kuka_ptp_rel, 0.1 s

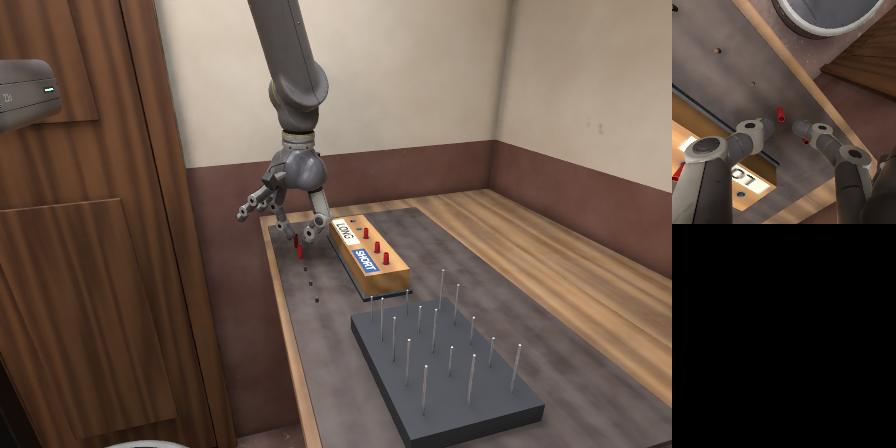R joints -6 54 10 110 -16 23 -117, 513 138 69, -6 6 -100, -69 72 9, 20, tips 0 -23 176, 30 124 157, 0 20 178, -30 124 157. Torso joints 923. Camera 399 -584 397, 24 89 -40, 96 -27 -3

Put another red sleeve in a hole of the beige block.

PTP_REL {A1 -0.03, A2 0.27, A3 -0.05, A4 -0.11, A5 0.00, A6 -0.19, A7 0.07}
GRIP(20.4)
